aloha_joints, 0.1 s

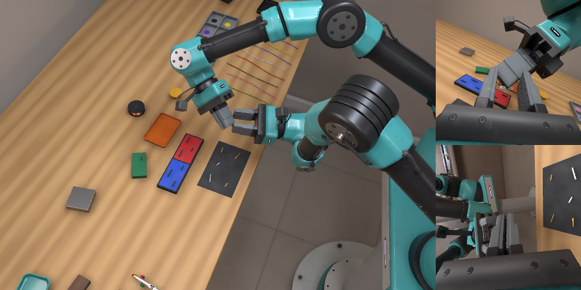R joints -11 58 61 27 100 122, 640 -51 172, -66 54 -52, 61 -2 -79, 2. L joints -26 56 125 -146 99 -11, 613 -58 178, 98 17 8, 15 -98 14, 32. Camera 565 677 1079, 7 -58 -81, -97 -21 6
[-0.456, 0.979, 2.185, -2.552, 1.720, -0.190, 0.34, -0.185, 1.013, 1.073, 0.470, 1.754, 2.122, 0.02]

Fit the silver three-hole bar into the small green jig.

[-0.455, 0.981, 2.184, -2.555, 1.724, -0.188, 0.34, -0.185, 1.013, 1.073, 0.470, 1.754, 2.122, 0.04]
